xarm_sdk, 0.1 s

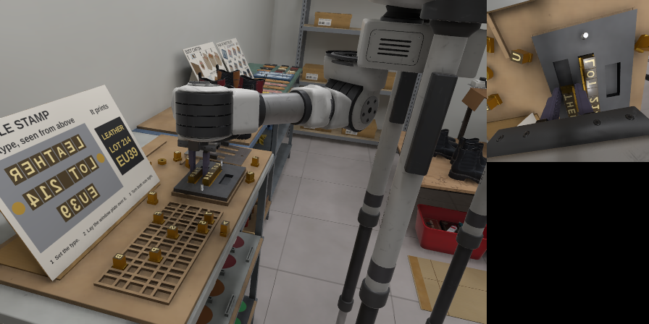R 615 -53 48, 0 0 -100, -100 -2 0, 27. Base. Camera 265 804 502, 23 -88 -42, -96 -28 6
arm.set_servo_cartesian([615.5, -52.6, 48.3, 179.8, -0.1, -88.6])
arm.set_gripper_position(210)
base.move(0.0, 0.0, 0.0)

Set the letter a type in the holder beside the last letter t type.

arm.set_servo_cartesian([615.5, -52.6, 51.3, 179.8, 0.0, -88.5])
base.move(0.0, -0.1, 0.0)
